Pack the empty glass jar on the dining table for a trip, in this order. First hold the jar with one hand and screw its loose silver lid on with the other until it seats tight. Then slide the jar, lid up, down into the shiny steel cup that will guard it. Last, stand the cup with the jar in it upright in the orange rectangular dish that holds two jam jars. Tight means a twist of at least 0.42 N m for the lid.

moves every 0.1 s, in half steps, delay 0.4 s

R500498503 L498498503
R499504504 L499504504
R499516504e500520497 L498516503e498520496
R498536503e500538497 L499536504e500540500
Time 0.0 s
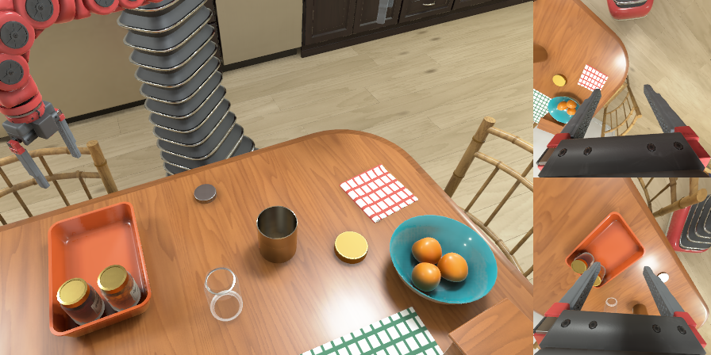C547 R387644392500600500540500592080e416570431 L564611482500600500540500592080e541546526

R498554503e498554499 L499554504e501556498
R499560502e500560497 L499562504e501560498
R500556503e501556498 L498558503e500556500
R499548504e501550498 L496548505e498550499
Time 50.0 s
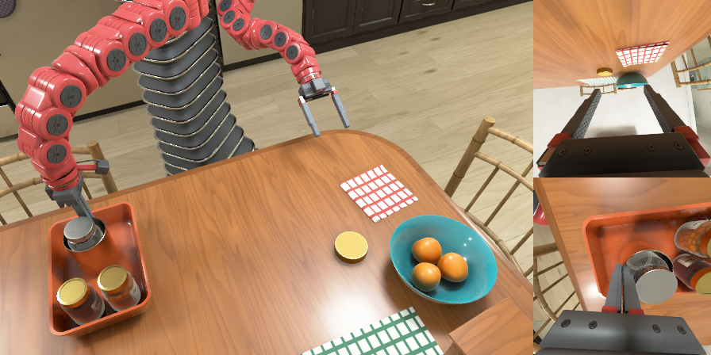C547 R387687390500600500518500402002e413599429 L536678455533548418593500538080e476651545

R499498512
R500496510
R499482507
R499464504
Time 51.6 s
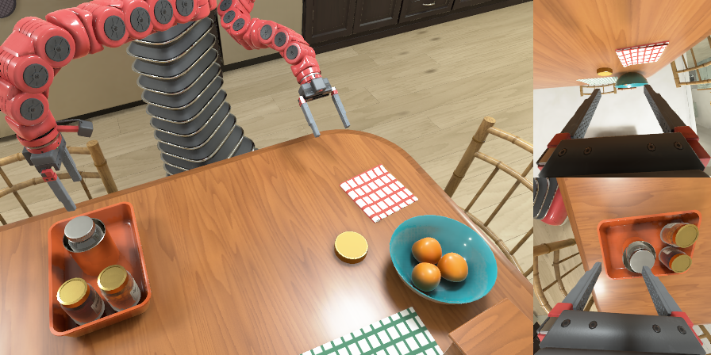C547 R387659391500600500518500402080e416584431 L536678455533548418593500538080e476651545

hold
hold
hold
hold
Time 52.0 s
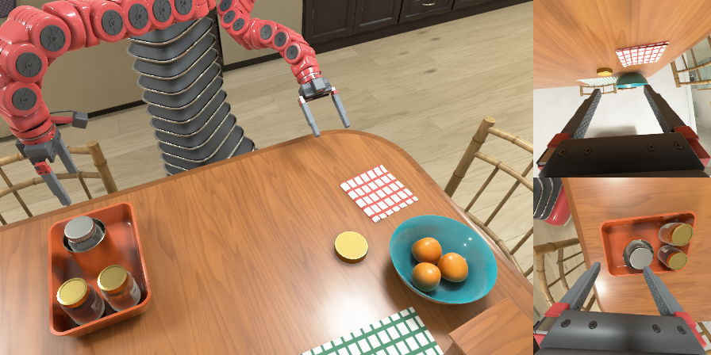C547 R387656391500600500518500402080e416583431 L536678455533548418593500538080e476651545

hold
hold
hold
hold
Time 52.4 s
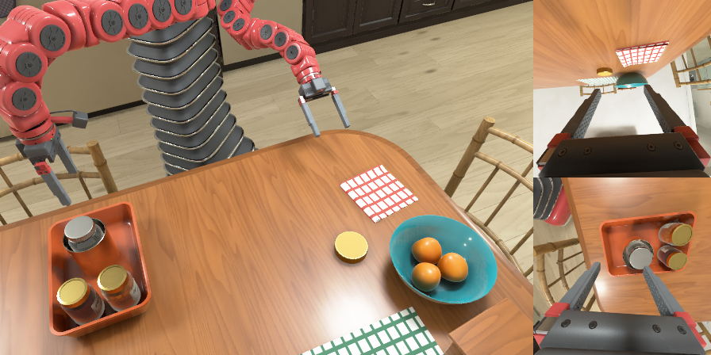C547 R387656391500600500518500402080e416583431 L536678455533548418593500538080e476651545

hold
hold
hold
hold
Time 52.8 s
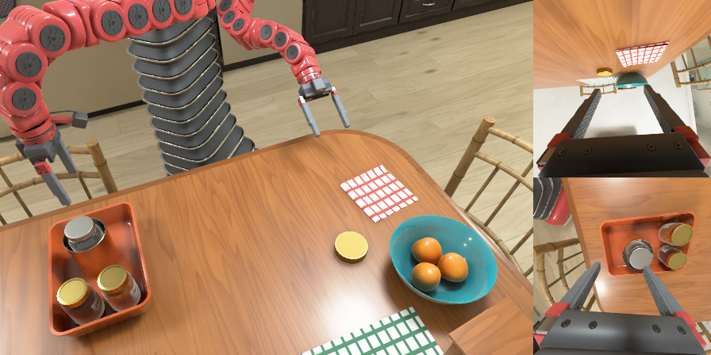C547 R387656391500600500518500402080e416583431 L536678455533548419593500538080e476651545

hold
hold
hold
hold
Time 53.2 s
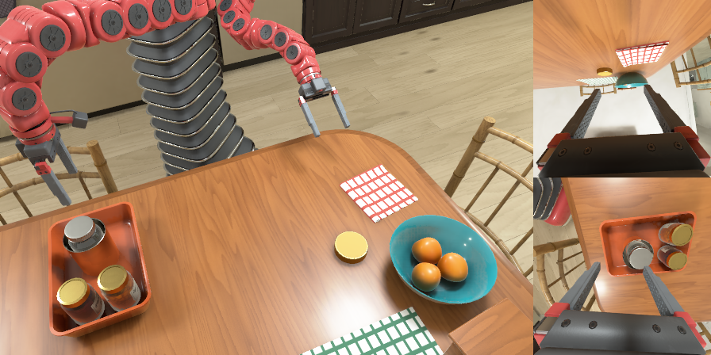C547 R387656391500600500518500402080e416583431 L536678455533548418593500538080e476651545

done
